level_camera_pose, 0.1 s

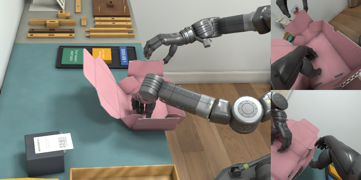R 119 791 1426, -53 82 -22, -78 -57 -24, 58, tips 13 10 124, 21 83 125, 4 83 125, -12 83 122, -27 85 109. L 90 924 1241, -1 100 1, 13 1 -99, 44, tips 14 -19 124, 21 -77 125, 4 -78 125, -12 -78 122, -28 -80 109. Base. Camera 1722, 3 55 84, 100 -5 0
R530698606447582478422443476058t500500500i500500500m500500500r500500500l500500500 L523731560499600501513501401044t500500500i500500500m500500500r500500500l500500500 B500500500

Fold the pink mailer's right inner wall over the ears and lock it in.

R530697606446582480418443492056t502502501 L523734560500600500513500401040t500498500i500503500r500499500
